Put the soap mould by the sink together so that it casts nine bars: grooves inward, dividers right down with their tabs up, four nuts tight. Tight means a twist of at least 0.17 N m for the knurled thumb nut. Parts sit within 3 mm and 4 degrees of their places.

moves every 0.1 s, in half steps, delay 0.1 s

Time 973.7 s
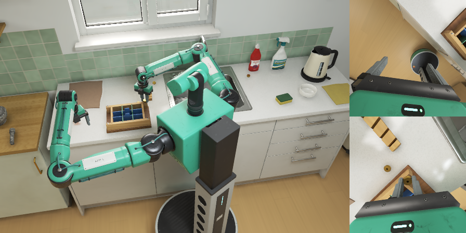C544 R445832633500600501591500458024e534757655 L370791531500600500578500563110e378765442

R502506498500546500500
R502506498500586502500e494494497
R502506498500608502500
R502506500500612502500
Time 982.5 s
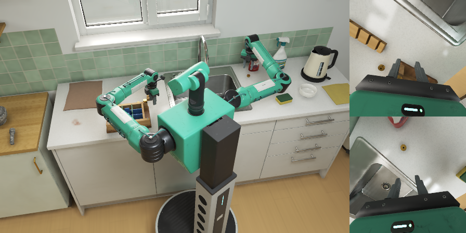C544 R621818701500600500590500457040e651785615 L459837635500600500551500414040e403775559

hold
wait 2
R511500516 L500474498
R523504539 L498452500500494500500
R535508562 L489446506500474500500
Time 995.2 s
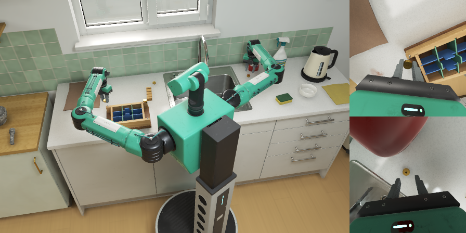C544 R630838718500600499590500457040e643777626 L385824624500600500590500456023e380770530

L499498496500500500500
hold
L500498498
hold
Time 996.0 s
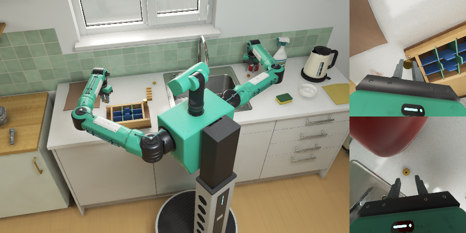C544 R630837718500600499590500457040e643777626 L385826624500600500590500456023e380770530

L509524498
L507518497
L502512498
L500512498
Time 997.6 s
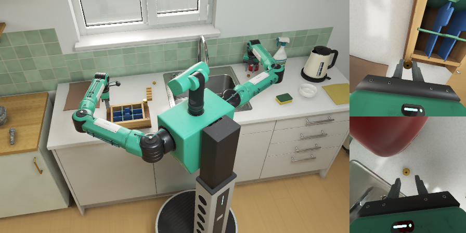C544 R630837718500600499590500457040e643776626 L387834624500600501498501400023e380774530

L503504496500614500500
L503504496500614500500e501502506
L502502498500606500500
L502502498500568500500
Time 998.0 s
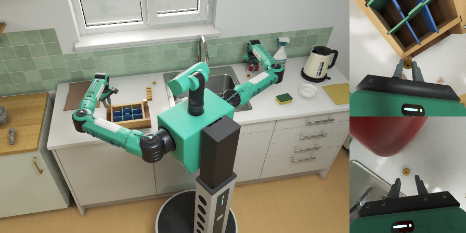C544 R630837718500600499590500457040e643776626 L387834624500600501433501425023e380774530

L502502498500526500500
L502502498500506500500
hold
hold
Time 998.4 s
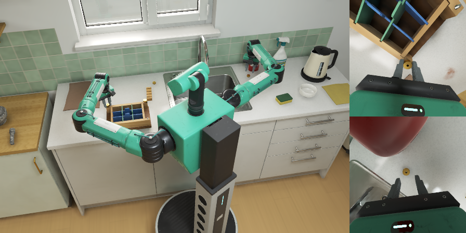C544 R630837718500600499590500457040e643776626 L387834624500600500420500440023e380774530

R499510504
R500526510502498500500
R500542508
R502548502
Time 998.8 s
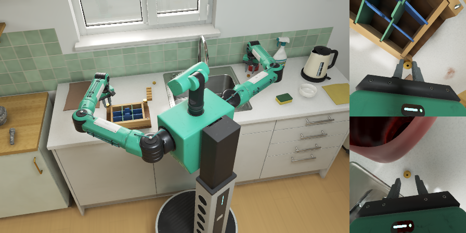C544 R630841720500600500590500457040e642776627 L387834624500600500420500441023e380774530

R500540498
R500528498
R498512498
hold
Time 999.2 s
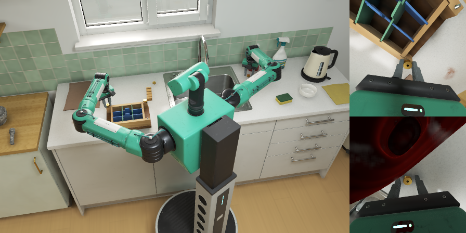C544 R630850720500600500590500457040e641775629 L387834624500600500420500441023e380774530

hold
hold
R500496498500500500460
R500498498
hold
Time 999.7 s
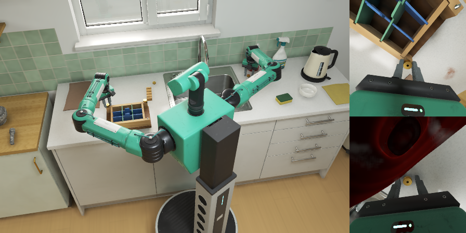C544 R630850720500600500590500457030e640775629 L387834624500600500420500441023e380774530

hold
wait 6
R499476496 L502502498500500500517
R499452496 L502500498
R498428498 L501480496
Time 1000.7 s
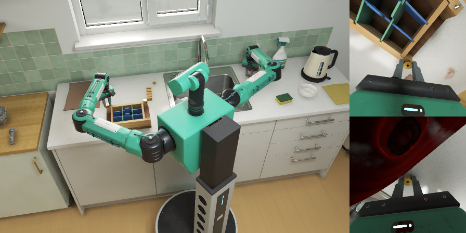C544 R630847720500600500590500457024e641775628 L387834624500600500419500441040e380774530

R498414498 L497456493
R497408495 L490438488
R493412493 L478434477
R475428473498498500500 L456450457
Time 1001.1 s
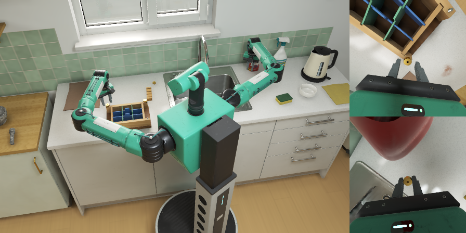C544 R630832720500600500590501457024e642775627 L386827623500600500420500441040e380771529

R453444450498496500500 L435472438e477484449
R437468428500494500500 L423488428e476490438
R426486418500492500500 L421492425
R423498415500492502500 L423496426
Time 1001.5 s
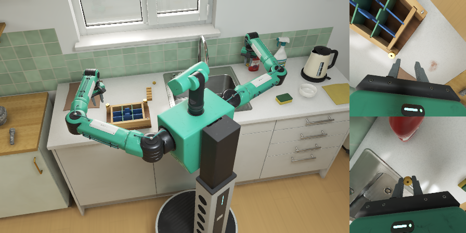C544 R622820711500600500591500460024e646778621 L374820613500600501419500441040e375767518

R423502415498492502500e518522469 L422496430
R423502415498492502500e513522476 L422496430498500500500
R421500413498492502500e510516482 L421496427
R421498413498492502500e509510483 L421496427
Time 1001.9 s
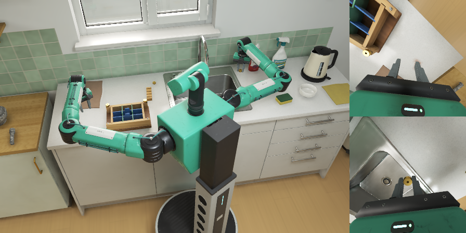C544 R606820694501600501594500465024e651783614 L358819598500600500419500441040e371768505

R421498413498492502500e506508489 L423496428
R421500413498492502500e503504494 L424494430
R421500413498492502500e500502500 L431494435
R421500413500492502500 L447496449
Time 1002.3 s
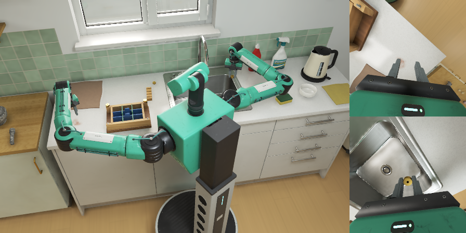C544 R590820676501600500595500470024e653785611 L341819583500600500419500441040e369768494

R421500413500492502500 L466498467
R419500415498492502500 L485498483
R420500419498492502500 L497498495
R416500420498492502500
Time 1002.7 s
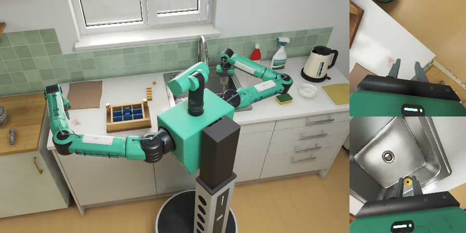C544 R573820659501600501597500476024e652784612 L333818576500600500419500441040e369769490

R413500424498492502500
R411500425498490502500
R410498429498490502500
R407498433498492502500
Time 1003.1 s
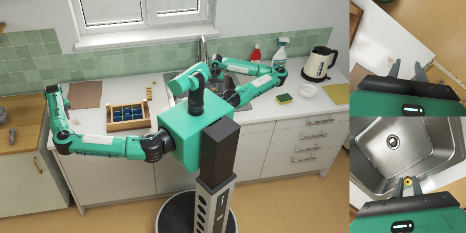C544 R555820644501600501598499482024e645777623 L333818576500600500419500441040e369769490

R405500434500492502500e410438584
R402500438498490502500
R401498442498490502500
R399500445498492502500
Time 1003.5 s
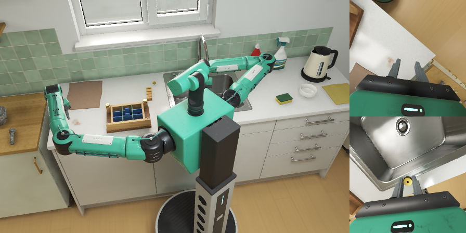C544 R536820631501600501599499488024e628764640 L333818576500600500419500441040e369769490

R396500447500492502500e359444566
R396500449500490502500e353448553
R396500451498490502500e351456540
R397500451498490502500
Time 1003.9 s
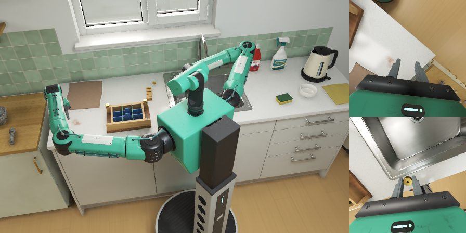C544 R514820620501600501600499495024e599753654 L333818576500600500419500441040e369769490

R397500453500490502500
R396502451500490502500e358480509
R397500453498492502500e364484498
R396500451498492502500e367490490
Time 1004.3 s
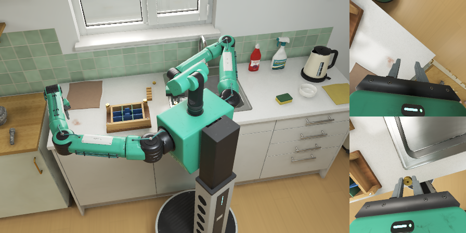C544 R493820611501600501600499502024e570746658 L332818576500600500419500441040e369769489

R396500451500490502500e371496483
R399500454500490502500e380500476
R399500454500490502500e385504471
R401502454500492502500e392506467
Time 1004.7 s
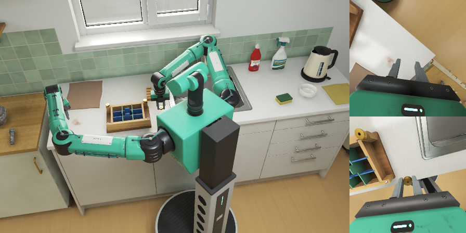C544 R468820600501600500600499510024e537744653 L332818576500600500419500441040e369768489

R407504457500492502500e401510464
R436514471500494502500
R468522486
R493518496
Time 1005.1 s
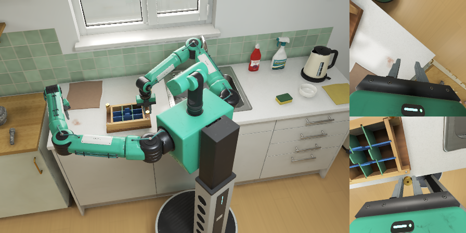C544 R452821592501600500599499515024e523746648 L332818576500600500419500441040e369768489

hold
hold
hold
hold
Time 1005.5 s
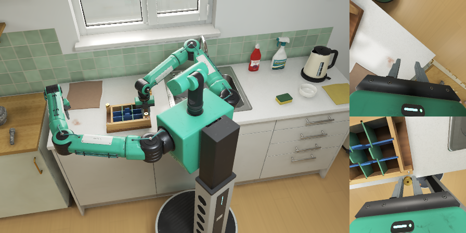C544 R451824592500600500599500515024e522747648 L333818576500600500419500441040e369768489

hold
hold
R506500501 L506496501
R506500501
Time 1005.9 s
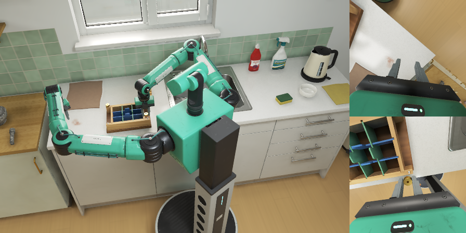C544 R451824592500600500599500515024e522747648 L332818576500600500419500441040e369768489

R506500501 L506496501
hold
hold
R502500500
R503510505
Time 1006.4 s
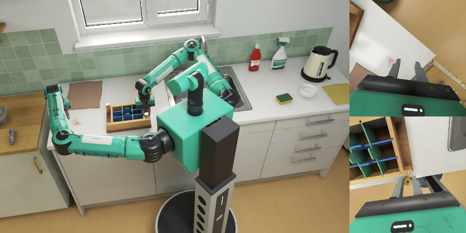C544 R451824592500600500599500515024e522747648 L333818576500600500419500441040e369768490

R507520507
R509522508
R507518507
R503512505
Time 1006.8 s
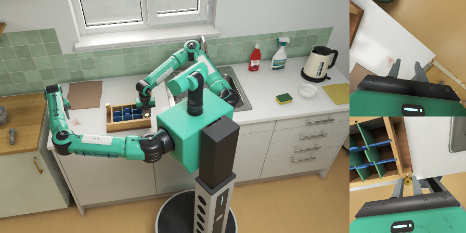C544 R452828594500600500599500515024e523749649 L333818576500600500419500441040e369768490

R502510500
R504512499
R504514499
R504512501
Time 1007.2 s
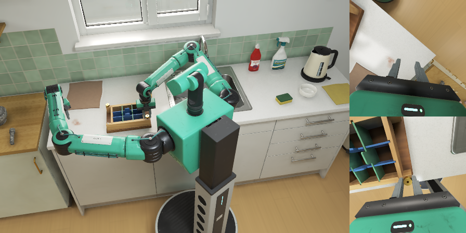C544 R452831594500600500599500515024e523751649 L333818576500600500419500441040e369768490

R504508501
R504508501
R504508501502506500500
R504508501502544500500e493496495
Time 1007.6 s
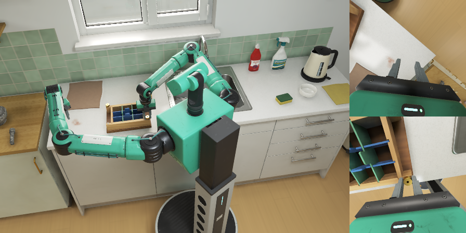C544 R452832594500600500599500515024e522752649 L333818576500600500419500441040e369768490

R504508501500586500500e497490495 L502498500
R504506501500608500500e497488495
R504506501500612500500
R504506501500612500500
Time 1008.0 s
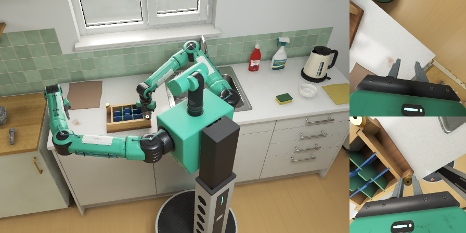C544 R452832594500600500593500464024e522749648 L333818576500600500419500441040e369769490

R504506501500614500500e495486493
R504506501500616500500
R504506501502614500500
R504506501502614500500e492482490
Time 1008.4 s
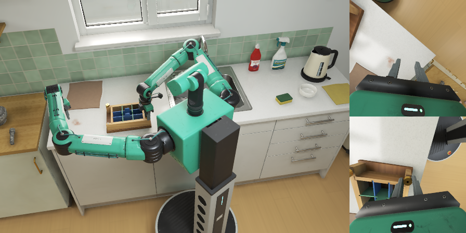C544 R452832594500600500538500407024e522746647 L333818576500600500419500441040e369769490

R504506501500606500500
R504506501502568500500
hold
hold
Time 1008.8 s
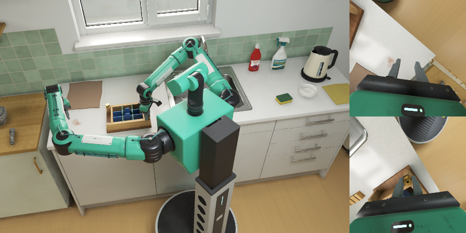C544 R452832594500600500470500405024e521742645 L333818576500600500419500441040e369768490

hold
hold
R504506503500500500516
hold
hold
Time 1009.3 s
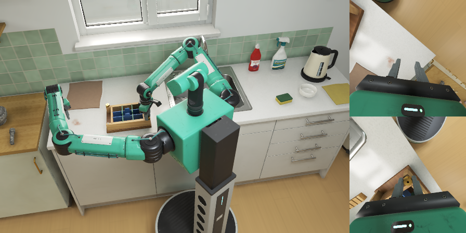C544 R452833594500600500468500405036e521742645 L333818576500600500419500441040e369768490

hold
R503484496
R502462498
R503446515500498500500
